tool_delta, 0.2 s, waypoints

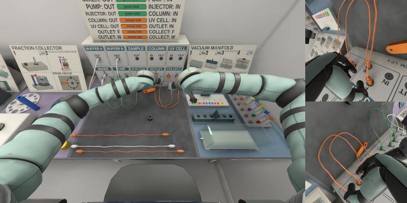R 140 394 412, 50 61 61, -86 41 29, 14, tips 14 21 91, 14 58 92, 6 37 62. L 19 404 511, -17 34 92, -91 -42 -2, 12, tips 15 -23 90, 15 -57 91, 5 -37 58. Base. Head 0 46. Camera 1392, 0 78 62, 100 0 0

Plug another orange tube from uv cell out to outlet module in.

R512501497507504510499t500500500i500499500m500500499 L510524479493514497502t499502500i499499500m500500504 B500500500
